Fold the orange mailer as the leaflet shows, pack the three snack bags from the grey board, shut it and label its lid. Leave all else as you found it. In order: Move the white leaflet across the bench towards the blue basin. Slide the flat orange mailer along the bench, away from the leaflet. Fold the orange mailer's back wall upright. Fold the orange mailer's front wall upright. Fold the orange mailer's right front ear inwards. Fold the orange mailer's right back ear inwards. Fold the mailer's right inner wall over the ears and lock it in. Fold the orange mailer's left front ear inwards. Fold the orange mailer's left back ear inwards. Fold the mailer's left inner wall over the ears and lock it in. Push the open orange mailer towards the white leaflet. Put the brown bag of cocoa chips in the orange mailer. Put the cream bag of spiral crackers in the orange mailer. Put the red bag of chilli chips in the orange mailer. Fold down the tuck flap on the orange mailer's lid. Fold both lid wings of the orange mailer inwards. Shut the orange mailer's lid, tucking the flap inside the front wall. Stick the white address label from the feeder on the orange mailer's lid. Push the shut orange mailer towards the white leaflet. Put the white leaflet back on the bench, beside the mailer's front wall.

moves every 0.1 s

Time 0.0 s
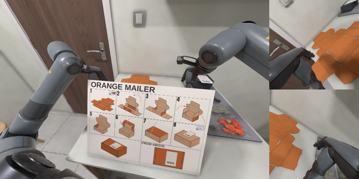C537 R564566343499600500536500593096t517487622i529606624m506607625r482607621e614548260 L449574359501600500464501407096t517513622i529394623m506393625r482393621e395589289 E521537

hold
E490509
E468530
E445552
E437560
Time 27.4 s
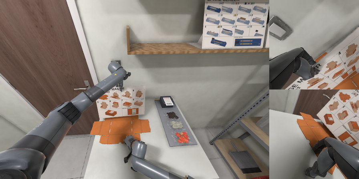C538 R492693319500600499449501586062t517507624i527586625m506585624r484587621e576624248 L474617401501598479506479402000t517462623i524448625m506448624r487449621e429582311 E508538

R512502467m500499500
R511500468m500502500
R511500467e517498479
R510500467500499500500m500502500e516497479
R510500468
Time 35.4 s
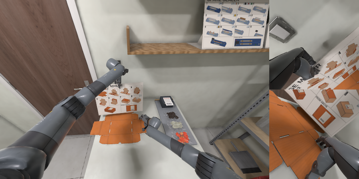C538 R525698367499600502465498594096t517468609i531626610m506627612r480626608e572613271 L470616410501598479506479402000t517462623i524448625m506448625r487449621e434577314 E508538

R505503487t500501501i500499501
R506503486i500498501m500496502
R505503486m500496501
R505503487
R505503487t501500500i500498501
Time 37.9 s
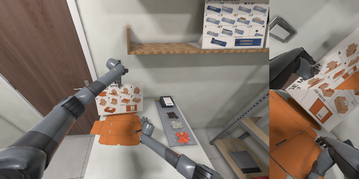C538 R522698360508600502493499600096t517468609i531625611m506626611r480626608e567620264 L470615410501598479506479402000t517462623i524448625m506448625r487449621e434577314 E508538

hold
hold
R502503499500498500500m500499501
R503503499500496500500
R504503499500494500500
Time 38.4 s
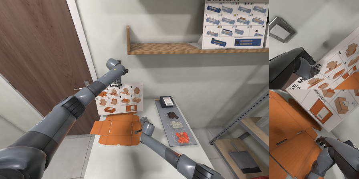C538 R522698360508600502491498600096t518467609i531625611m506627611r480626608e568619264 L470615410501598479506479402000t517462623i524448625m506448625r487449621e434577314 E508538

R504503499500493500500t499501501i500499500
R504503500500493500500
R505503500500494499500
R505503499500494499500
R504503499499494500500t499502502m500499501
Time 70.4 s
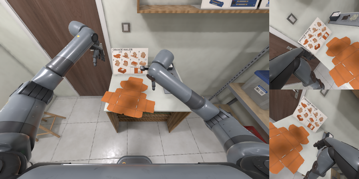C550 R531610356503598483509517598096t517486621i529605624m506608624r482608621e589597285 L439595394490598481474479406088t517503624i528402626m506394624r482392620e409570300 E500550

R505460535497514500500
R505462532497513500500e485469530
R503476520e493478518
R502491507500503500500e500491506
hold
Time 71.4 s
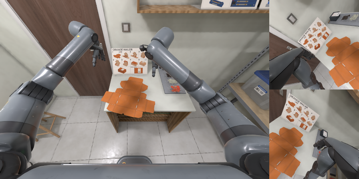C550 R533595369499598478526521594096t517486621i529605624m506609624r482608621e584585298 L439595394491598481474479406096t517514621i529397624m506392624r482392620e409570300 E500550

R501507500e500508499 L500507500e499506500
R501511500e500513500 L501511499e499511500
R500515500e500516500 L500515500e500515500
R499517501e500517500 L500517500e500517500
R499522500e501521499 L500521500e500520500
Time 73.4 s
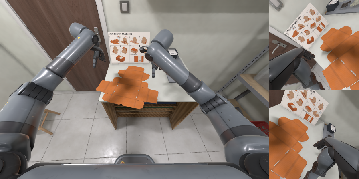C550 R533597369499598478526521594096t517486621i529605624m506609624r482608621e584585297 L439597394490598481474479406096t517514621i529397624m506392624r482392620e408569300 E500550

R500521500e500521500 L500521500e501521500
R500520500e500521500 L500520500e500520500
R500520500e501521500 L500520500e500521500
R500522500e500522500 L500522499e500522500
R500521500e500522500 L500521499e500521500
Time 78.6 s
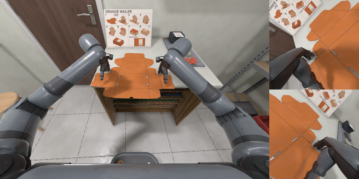C550 R547602362504598481500519598096t517486621i529606624m506607624r482608621e598590285 L453600368489597480496479402096t517514621i529390622m506392624r482392620e401581290 E500550

Rm500503500 L501504495
L502503493
L502503493
L501503493m500502500
L501503493
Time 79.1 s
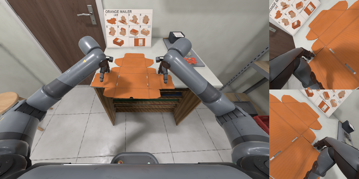C550 R547602362504598481500519598096t517486621i529606624m506608624r482608621e598590285 L453601366489598481495480402096t517514621i529392623m506390624r482392620e400582288 E500550

Rm500503500
Li500501500m500503501
hold
Lm500503501
Lm500504501
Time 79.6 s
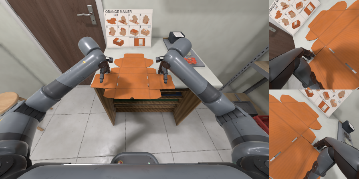C550 R547602362504598481500519598096t517486621i529606624m506608624r482608621e598590285 L453601364489598481495481402096t517514621i529393623m506390623r482392620e400583288 E500550

R501498502 L502498499
R501483508498500502500 L509485498500500500500
R501471514499501505500 L520476496502500499500m500501500e507492512
R501476518500501510500m500499500 L535484488504499497500m500498500e510498510
R502488520501501515500m500498500 L546496481506499496500
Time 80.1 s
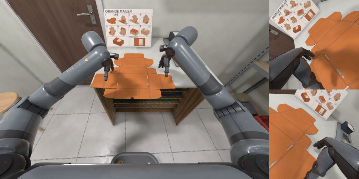C550 R547593369494598480499520598096t517486621i529606624m506610624r482608621e596586289 L464595360492598485496484401096t517514621i529393623m506393624r482392620e402581291 E500550

R503494523502502518500 L551502479507499496500
R503496523501502518500 L551503479507500497500
R502496523501502518500 L551503479506500497500
R502496523502502517500 L550503479506500496500
R502496523502502517500 L551503479507500496500
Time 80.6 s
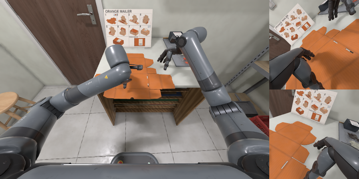C550 R547590380465592482496517598096t517486621i529606624m506609624r482608621e592588290 L489596350497600496496496400096t517514621i529393623m506392624r482392620e413587295 E500550

R502496523502502518500 L551503479507499496500e527506511
R501497523502502518500 L551503478507499496500e529504511
R502497522501502518500 L544502481506500496500
R502496522501502517500 L525501490
R501496523502502517500 L507501497501500499500
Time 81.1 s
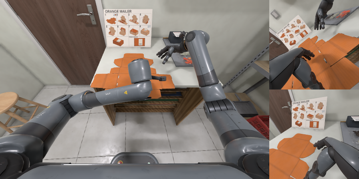C550 R547587394433573486493513599096t517486621i529606624m506609624r482608621e587588294 L511597341503600507497507400096t517514621i529393623m506392624r482392620e427589300 E500550

R500497523502502518500
R500498522501502518500
R501497522501503517500
R501497520501502515500
R501499512501501509500
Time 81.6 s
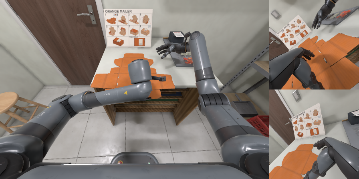C550 R547585405414550489493509599096t517486621i529606624m506609624r482608621e581585299 L511597341504600507497507400096t517514621i529393623m506392624r482392620e427589299 E500550

hold
hold
hold
hold
hold
L500500501
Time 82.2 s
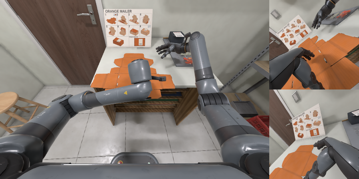C550 R547585405414550490493508599096t517486621i529606624m506609624r482608621e581584299 L511597341504600507497507400096t517514621i529393623m506392624r482392620e427589299 E500550

hold
hold
L501507499
L501515499
L500518499
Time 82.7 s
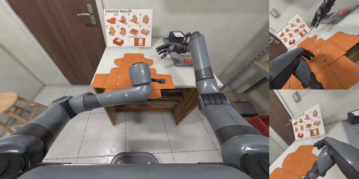C550 R547585405414550490493508599096t517486621i529606624m506609624r482608621e581584299 L512601341504600507497507400096t517514621i529393623m506392624r482392620e427590299 E500550

L499517499501500500500
L500512498506500500500
L500507497511500500500
L500507497514500500500
L500507497514500500500
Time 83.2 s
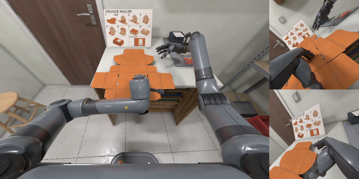C550 R547585405414550490493508599096t517486621i529606624m506609624r482608621e581584299 L512605341504597524498524403096t517514621i529393623m506392624r482392620e423592296 E500550

L499507497514501500500e490499496
L499507498514501500500e490499497
L500507498514500499500e493501497
L500507499514500499500m500501500
L500507499514500500500
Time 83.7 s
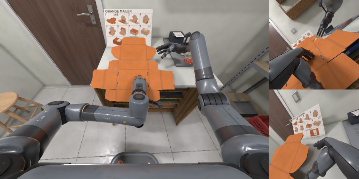C550 R547585405414550490493508599096t517486621i529606624m506609624r482608621e581584299 L512607340505587549498549413096t517514621i529393623m506391624r482392620e419592294 E500550

L500507499514501500500
L500507499513501500500
R497500500 L499507500513500500500
R482499499499498505500 L499505500508500500500m500502500
R465499498498496510500
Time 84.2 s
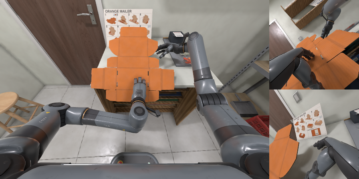C550 R542584405412545488491509599096t517486621i529606624m506609624r482608621e579585300 L512609340505575566498566425096t517514621i529393623m506391623r482392620e418594293 E500550

R457499499498495512500 Lm500503501
R459499499499495511500
R463499498499495509500
R466499498499495508500
R468500499499495507500
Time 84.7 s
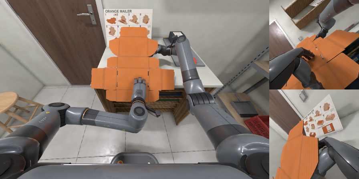C550 R521583404407528478480508598096t517486621i529606624m506609624r482608621e570587302 L512609340505575566498566425096t517514621i529393623m506391624r482392620e418594293 E500550

R470500499499496506500
R481500500499498503500
R494500500499499501500 Lm500503501
hold
hold
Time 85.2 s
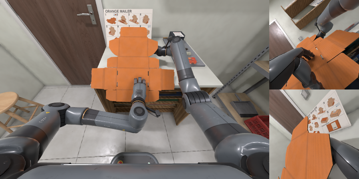C550 R515583403406524475476509597096t517486621i529606624m506609624r482608621e566586303 L512609340505575566498566425096t517514621i529393623m506392624r482392620e418594293 E500550

R499499500502500499500 L500503501493500500500t500503498i500497498m500499499r500497498e500498501
R498498499503500498500 L500503500486500500500t500510495i501491495m500494496r499492495
R498498499503500498500t501500500 L500504499483499500500t500518489i501487491m500486490r499488492
R499500499503500498500 L500506499483499500500t501519483i501487491m500484488r499486490
R499501499503500499500 L499506499483500501500t500513488i502486489m500482485r498486489
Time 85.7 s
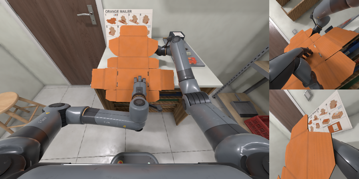C550 R514582403407528476476505597096t516488622i529606624m506609624r482608621e566587303 L512610339505587549498549413096t517529613i531381615m506379614r481380612e419594293 E500550

R499503499502500499500t502498499 L499505499483500501500t500508492i501489492m500485487r499490492e502499502
R499505499t502497499 L500505499483500500500t499506496m500489490
R499507499 L500505499483500500500i500497497m500494495r500498498
R500508498t501496499 L499506500483500501500m500502504r500499500
R500508497t501496499 L499507501484500501500m500505507r500501501
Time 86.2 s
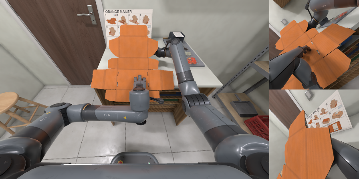C550 R514586402407529476476503597096t516490623i529606624m506609624r482608621e566589302 L512610336504597525498525403096t517537606i532367604m506362600r479366602e421595294 E500550

R499508496t502494498 L499507502485500500500m500507508r500503503
R499507494499500499500 L499508502485500500500i500503503
R499505492500501497500t503492498 L499508501487500501500m500510509r500504503
R498503491501501495500 L499508500489500501500i500504503m500512509
R496500490501501492500t504493498 L499508500m500513509
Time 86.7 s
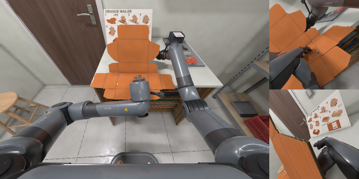C550 R513589398409535478477503597096t516486621i529606624m506609624r482608621e567594297 L512610336504599512497512401096t517537606i532369605m506364605r479369604e423595294 E500550

R495497488501502489500 L499508500i499504503m500513508r500503502
R495497486502503487500 L499508499496500500500m500514508
R495498487502502486500 L499509499497500500500i500504503m500514508
R497501488501502486500e511502496 L499509499497500500500m500515508
R498502488500502486500t501498499 L500509499497500500500m500516508
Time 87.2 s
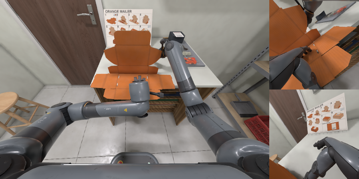C550 R512588392418555483482504598096t519483620i529606624m506609624r482608621e571597294 L512611336504599513497513401096t517537606i532370606m506365606r480370604e423595294 E500550

R499503488500501486500t500499499 L500509499497500500500m500516508
R498503488500501486500 L499510499497500500500m500517507r500501500
R498504488501500486500t499499500 L499510498498500500500m500517507
R498505487501499486500t499499500 L499511498498500501500m500518507
R498506485502499486500t498500500 L499511499498500501500r500499500
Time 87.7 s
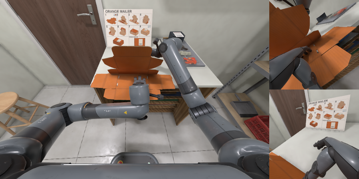C550 R511591384437576484485508599096t519485621i529606624m506609624r482608621e575596294 L512611337504598517497518402096t517537606i532371607m506367606r480371605e423595294 E500550

R498507484504499487500 L499511499498500500500m500517508e498500499
R498509484507499489500t497499499
R499510484509499490500 Li500502502m500517508
R500507490506499494500t497499500 Lt499500499
Rt496497499 Li500502501
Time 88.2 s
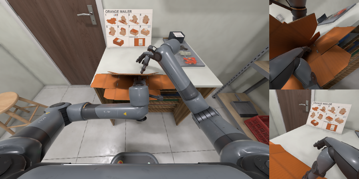C550 R511593378451587492485500599096t519490622i529606624m506609624r482608621e579599290 L512611337504598519497519402096t517537606i532371607m506368606r480370604e422595294 E500550

Rt495495498 Lm500518508
Rt495494498
Rt494493497
R499507499 Li500501501
R499510497t494492497
R500513494t494491497 Lm500519509
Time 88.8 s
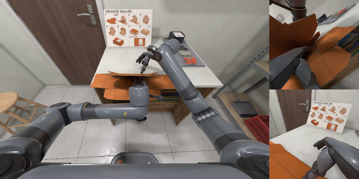C550 R511593378451587492485501599096t519489622i529606624m506609624r482608621e579599290 L512611337504598519497520402096t517537606i532371607m506368607r480370604e422595294 E500550

R500516493t493491496
R499517493t493489495
R499516494t492487494
Rt492485494
Rt491483493
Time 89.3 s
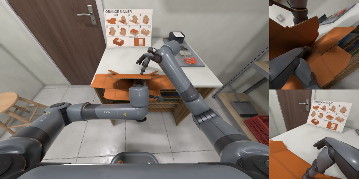C550 R511594376451586491485502599096t519493624i529606624m506609624r482608621e579600289 L512611337504598520497520402096t517537606i532371607m506368607r480370604e422595294 E500550

Rt491482492 Li499500500
Rt490481492 Lm500519508
Rt490480491
Rt490479490
Rt489479490 Lt501500500
Rt489479489 Li500499499m500519508
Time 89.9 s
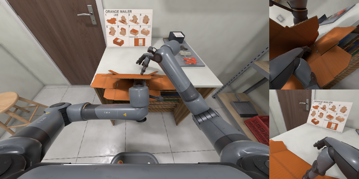C550 R511594376451586491485502599096t518490623i529606624m506609624r482608621e579600289 L512611336505598520497520402096t517537606i532371607m506369607r480370604e422595294 E500550

Rt489478489
R499516496t489477488
R499517495
Rt489477487 Lm500519508
Rt488476487
Rt488475486
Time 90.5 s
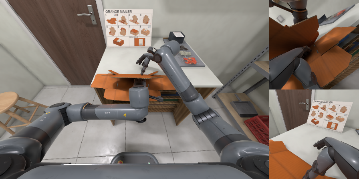C550 R511595376451586491485502599096t518489623i529606624m506609624r482608621e579600289 L512611336505598520496521402096t517537606i532370606m506369607r480370604e422595294 E500550

hold
Rt488475486
Rt488474485
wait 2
Rt487474484
Rt487474484 Lt500499500
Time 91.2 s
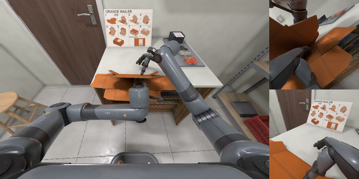C550 R511595376451586491485502599096t517487622i529606624m506609624r482608621e579600289 L512611336505598521496521402096t517537606i532370606m506369607r480370604e422595294 E500550

Lm500518508
hold
Rt488474484
hold
Lm500517508
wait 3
Rt488474485
Rt488475485
